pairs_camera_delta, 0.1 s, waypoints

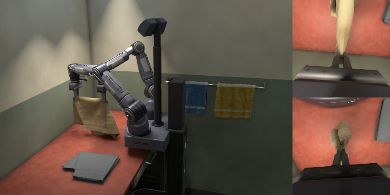R -302 20 2050, 2 95 32, -28 31 -91, 5. L -512 3 2109, 2 95 32, -28 31 -91, 11. Base. Camera 1768, -2 -95 -32

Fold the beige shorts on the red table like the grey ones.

R: position x=+0 y=-1 z=-1 rotation rx=+0.2 ry=-0.2 rz=+0.0 grip=-3 | L: position x=+0 y=+0 z=+0 rotation rx=-0.3 ry=+0.1 rz=+0.0 grip=-5 | base forward=-38 left=-8 turn_left=+0.1
